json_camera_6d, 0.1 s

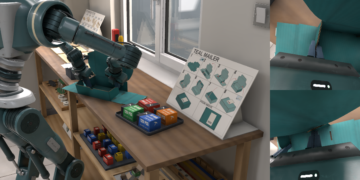R -93 -21 1822, 3 56 83, 81 47 -35, 0. L -256 -26 1886, 27 72 64, 81 20 -56, 3. Base. Camera 669, -1 -93 -36
{"right": {"position": [-0.093, -0.021, 1.822], "rotation": [0.579, -0.687, 0.439, 0.815, 0.465, -0.346], "gripper": 0.000}, "left": {"position": [-0.256, -0.026, 1.886], "rotation": [0.527, -0.669, 0.524, 0.805, 0.197, -0.559], "gripper": 0.003}, "base": [0.000, 0.000, 0.000]}

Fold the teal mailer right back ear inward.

{"right": {"position": [-0.089, -0.016, 1.809], "rotation": [0.591, -0.633, 0.500, 0.806, 0.479, -0.347], "gripper": 0.005}, "left": {"position": [-0.258, -0.016, 1.887], "rotation": [0.539, -0.655, 0.529, 0.799, 0.198, -0.568], "gripper": 0.004}, "base": [0.000, 0.000, 0.000]}
